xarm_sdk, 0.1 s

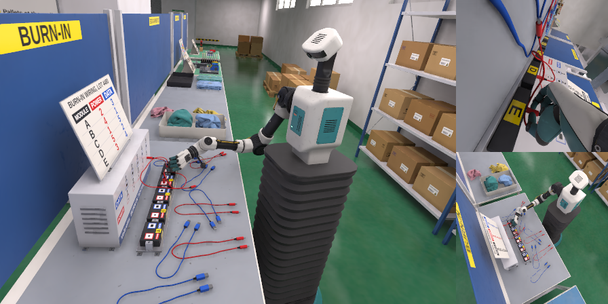R 585 -301 903, 91 -22 -35, 26 97 5, 0, tips 16 36 106, 18 56 109, 6 45 63, -10 43 56, -22 42 51. Base. Camera 712 933 1619, -31 -84 -44, -95 31 8
arm.set_servo_cartesian([584.7, -301.0, 903.4, 171.5, 69.3, 157.2])
arm.set_gripper_position(0)
arm.move_thumb(15.9, 35.9, 106.1)
arm.move_index(18.4, 55.9, 108.9)
arm.move_middle(6.3, 44.7, 62.8)
arm.move_ring(-9.9, 43.1, 55.6)
arm.move_little(-21.6, 41.8, 50.6)
base.move(0.0, 0.0, 0.0)

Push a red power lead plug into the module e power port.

arm.set_servo_cartesian([583.3, -302.2, 893.2, 172.2, 68.7, 157.9])
arm.set_gripper_position(2)
arm.move_thumb(20.9, 54.0, 95.3)
arm.move_index(22.5, 38.5, 96.8)
arm.move_middle(6.3, 44.7, 62.9)
arm.move_ring(-10.0, 43.3, 55.2)
arm.move_little(-21.1, 41.8, 51.0)
base.move(0.0, 0.1, 0.0)
